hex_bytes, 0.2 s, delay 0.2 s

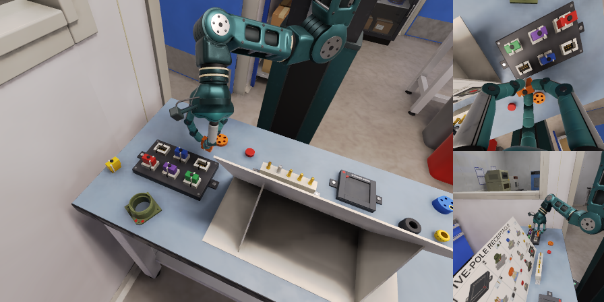R -19 438 395, -10 99 -5, -22 2 97, 14, tips 0 -16 152, 12 7 151, -13 8 152. Base. Camera 547, 6 77 63, 100 -7 0

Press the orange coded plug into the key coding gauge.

8227E98707E17BB7DDFFB80080080080B7F280A8027F280B800800800
